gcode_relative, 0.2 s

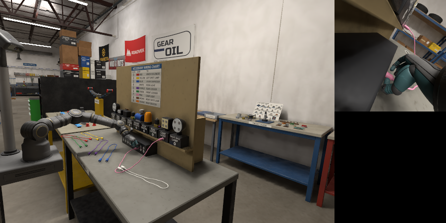R 639 -125 913, 27 -21 -94, -3 -98 21, 14, tips 14 21 90, 14 58 91, 5 37 62. Base. Camera 11 -1221 1383, 63 76 -15, 77 -64 4

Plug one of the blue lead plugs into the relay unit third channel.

G91 G1 X-13.3 Y1.2 Z35.0 A0.0 B0.0 C0.0 S14.3
